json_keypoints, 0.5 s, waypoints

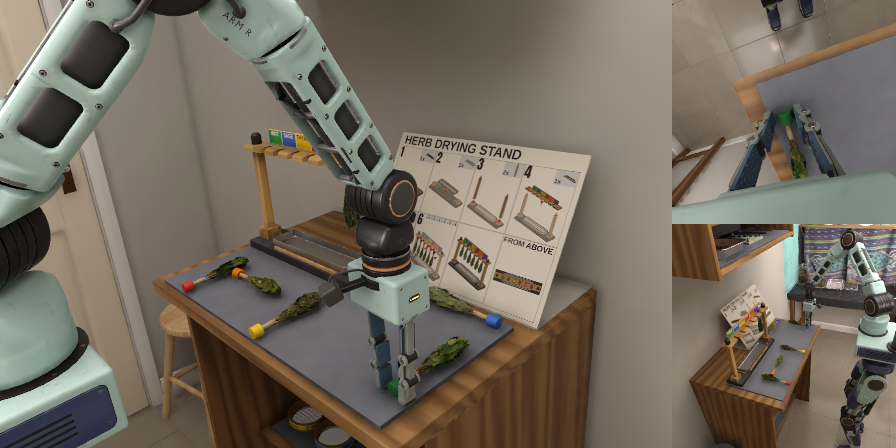R 430 -199 35, 1 1 -100, 7 100 1, 34. Base. Camera -26 -653 529, 60 72 -36, 74 -67 -10
{"arm": {"points": [429.1, -199.7, 154.8, 427.8, -225.6, 34.5, 431.8, -171.7, 35.0]}, "base": [0.0, 0.0, 0.000]}

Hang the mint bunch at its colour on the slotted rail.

{"arm": {"points": [430.3, -199.5, 154.8, 428.5, -217.5, 34.7, 431.6, -179.6, 35.0]}, "base": [-0.1, 0.0, 0.000]}
